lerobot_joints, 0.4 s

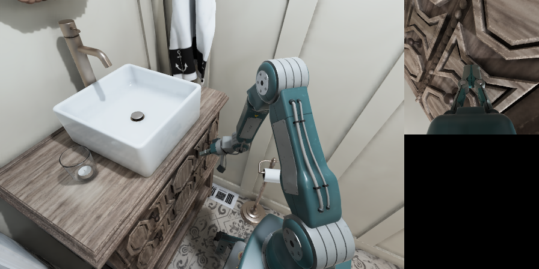R joints 46 44 121 109 44 -101, 453 -256 75, 74 17 -65, 44 60 67, 0. Camera 159 283 803, 34 -62 -70, -87 -50 2
{"j1.pos": 45.6, "j2.pos": 44.3, "j3.pos": 121.4, "j4.pos": 109.1, "j5.pos": 43.6, "j6.pos": -101.5, "grip.pos": 0}

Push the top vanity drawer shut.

{"j1.pos": 44.0, "j2.pos": 45.2, "j3.pos": 119.2, "j4.pos": 109.6, "j5.pos": 42.9, "j6.pos": -100.0, "grip.pos": 0}
